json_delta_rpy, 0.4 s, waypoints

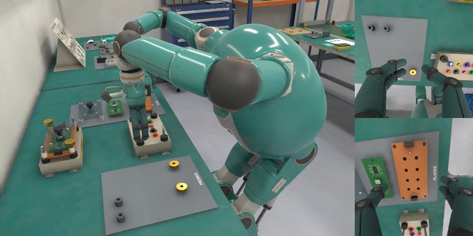R 389 -292 894, -1 -1 -100, -100 6 1, 110, tips 0 -64 146, 12 63 147, -12 63 147. L 458 195 951, 1 0 -100, 1 -100 0, 31, tips 0 25 146, 12 -23 147, -12 -24 147. Base. Camera 520 891 1347, -21 -86 -46, -96 26 -5

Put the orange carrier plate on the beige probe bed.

{"right": {"position": {"x": 1.8, "y": -2.2, "z": -49.3}, "rotation": {"roll": 0.0, "pitch": 0.1, "yaw": 1.7}, "thumb": {"thumb_x": 0.0, "thumb_y": 0.1, "thumb_z": 0.2}, "index": {"index_x": 0.0, "index_y": 0.2, "index_z": 0.0}, "middle": {"middle_x": 0.0, "middle_y": 0.2, "middle_z": 0.0}}, "left": {"position": {"x": 0.1, "y": -0.9, "z": -0.1}, "rotation": {"roll": 0.1, "pitch": 0.1, "yaw": 0.1}, "thumb": {"thumb_x": 0.0, "thumb_y": 0.1, "thumb_z": 0.0}, "index": {"index_x": 0.0, "index_y": 0.0, "index_z": -0.1}, "middle": {"middle_x": 0.0, "middle_y": -0.2, "middle_z": -0.1}}}
